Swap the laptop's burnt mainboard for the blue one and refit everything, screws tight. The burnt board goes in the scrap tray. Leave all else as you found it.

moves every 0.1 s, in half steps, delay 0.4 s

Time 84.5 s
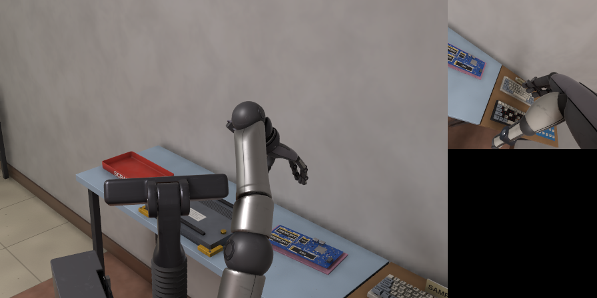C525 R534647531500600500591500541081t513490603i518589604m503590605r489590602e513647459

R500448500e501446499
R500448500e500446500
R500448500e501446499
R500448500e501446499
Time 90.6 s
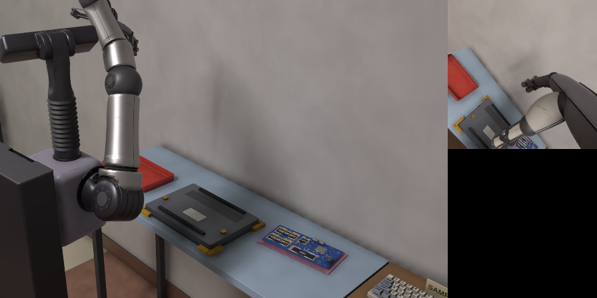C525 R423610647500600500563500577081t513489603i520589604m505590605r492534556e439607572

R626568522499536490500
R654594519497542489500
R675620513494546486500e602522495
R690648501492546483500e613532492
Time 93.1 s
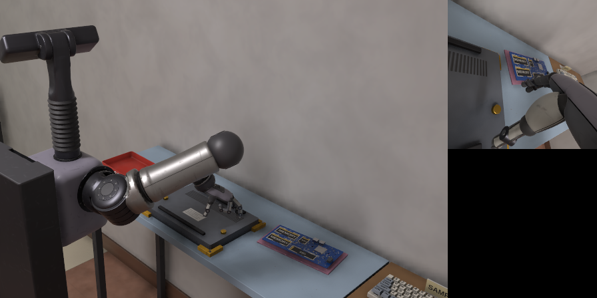C525 R501721609500600500600500501081t513489603i520589604m505590605r492534556e501638548

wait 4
R499500501500516500500t500508501i500489501m500492500
R497502503500532500500t500512501i500485501m500488500
R497504503500554500500t500512501i500487500m500488500
R499506504500572500500t500512500i500489500m500488500
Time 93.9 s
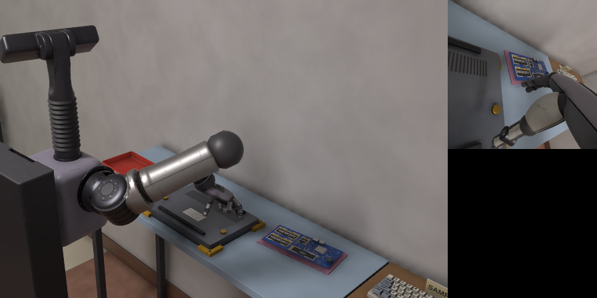C525 R501721609500600500600500501081t513489603i520589604m505590605r492534556e501638548

R497506503499586499500t500512500i500488500m500488500
R499506504499594499500t500513500i500488500m500488500
R497506503499598499500t500512500i500495500m500488500
R497508503500598500500t500505500i500495500m500495500
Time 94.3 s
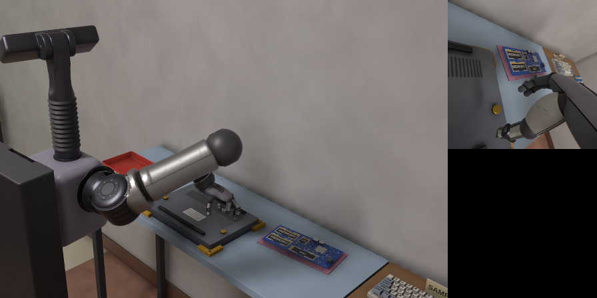C525 R501722609500600500597500476059t513503605i520573605m505576605r492534556e500639554

R497508503500598500500t500503500m500495500
R499508501500598500500t500499500i500499500m500499500
R500506503500600500500t501512498i500494499m500493498r500500499
R500506503500600500500t500503500i500499500m500499500r500500499
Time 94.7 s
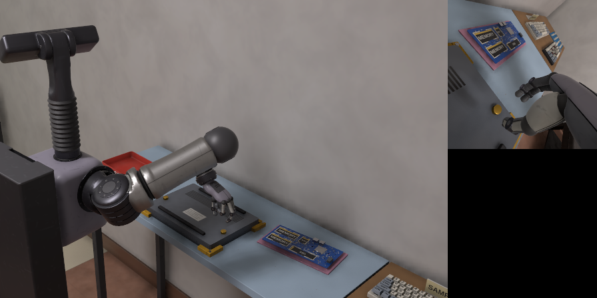C525 R501723609500600500570500429033t513516605i520562605m505562605r492534556e498642563

R499506501500600500500t500510498i500494499m500495499
R499508501500598500500t499497501i500502501m500502501r500500501
R499506501500598500500i500502500r500500501
R500508503500598500500t500495501
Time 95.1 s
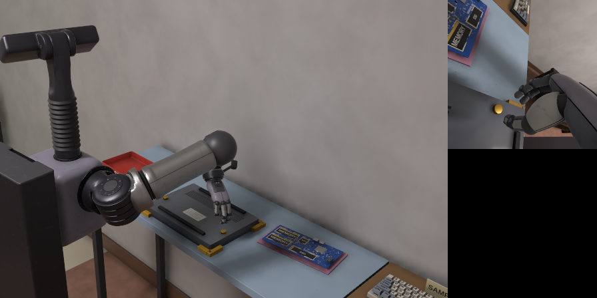C525 R502724610500600500520500402023t513522604i520557605m505558604r492534555e498647567

R500506503500600500500
R497506503499600499500
R499506501499600499500
R499506501500600500500
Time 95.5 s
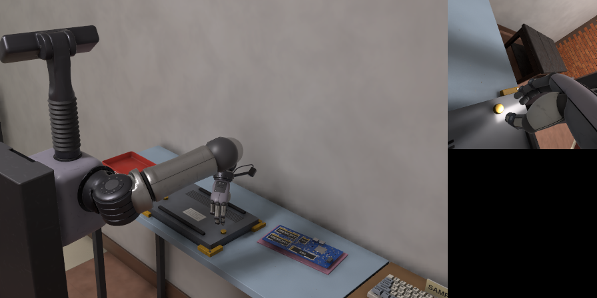C525 R502726610500600500464500407026t512520605i520559605m505559605r492534556e499652567

R500508503500600500500
R499506501500598500500
R499506501500592500500
R497504503500584500500
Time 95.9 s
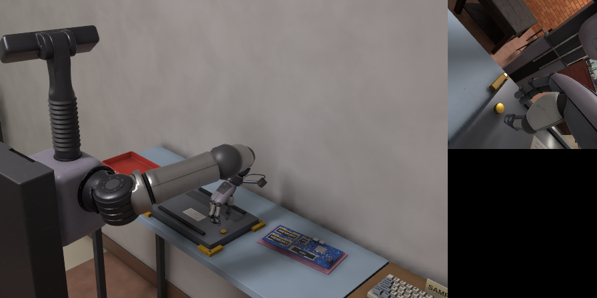C525 R502727611500600500419500441028t513519605i520559605m505559605r492534556e502655562

R497504503500570500500
R497502503500554500500
R497500500500532500500
hold
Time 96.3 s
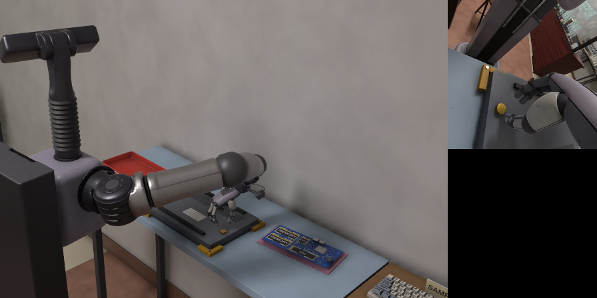C525 R502729611500600500400500492028t513519605i520559605m505559605r492534556e506655552

hold
hold
hold
R500502500501500499500
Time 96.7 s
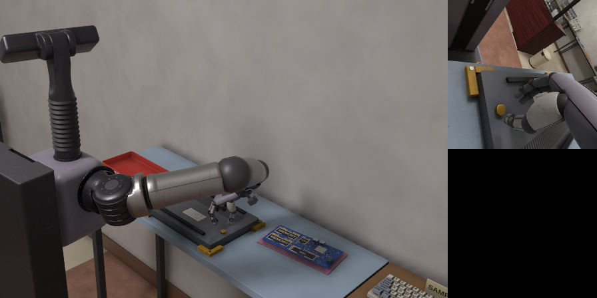C525 R502729611500600499401500516028t513519605i520559605m505559605r492534556e507654547

R500506497
R501510496
R500512494
R500512494
R500512494500502500500
R501512496
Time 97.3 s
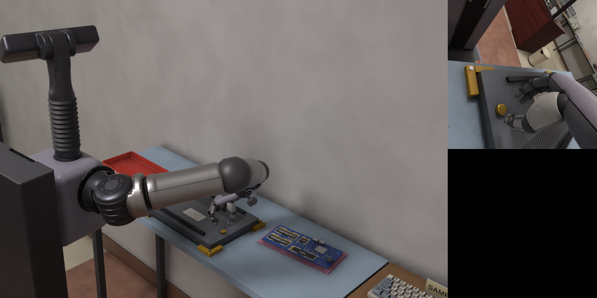C525 R502730611500600500401500516028t513519605i520559605m505559605r492534556e507655546

R501512496
R501512496
R500512497
R499514499
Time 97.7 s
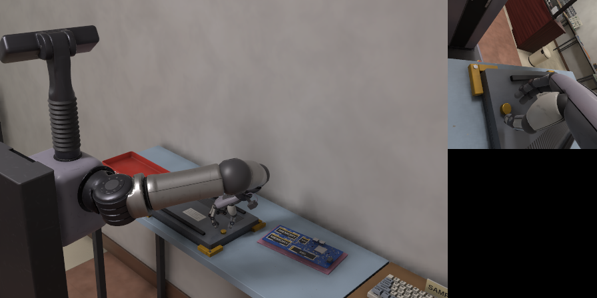C525 R503732610500600500401500517028t513519605i520559605m505559605r492534556e507656546

R499514499
R497514500
R497514500
R497498500
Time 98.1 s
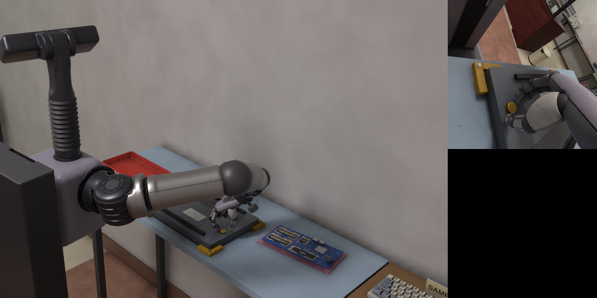C525 R503734609500600500401500517028t513519605i520559605m505559605r492534556e507657546

hold
R500498500
Rm500501500
hold
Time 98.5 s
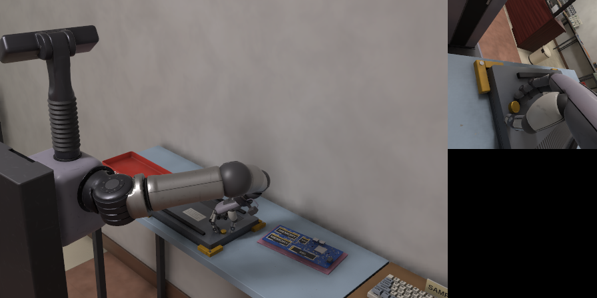C525 R503735609500600500401500517028t513519605i520559605m505559605r492534556e507657547

hold
R497498500500496500500t500506500i500496500m500495500
R497500500500494500500
R496500501500492500500t500506500i500496500m500495500
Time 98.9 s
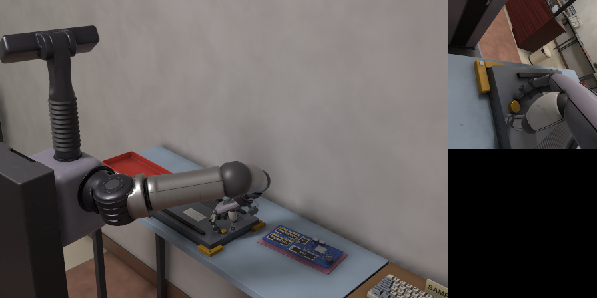C525 R503735609500600500401500517028t513519605i520559605m505560605r492534556e507657546

R496500501500492500500t500505500i500496500m500495500
R496500501500492500500t500506500i500496500m500495500
R497500500500492500500t500506499i500496500m500495500
R497500500500490500500t500506499i500496500m500495500
R497500500500490500500t500502499i500499500m500499500
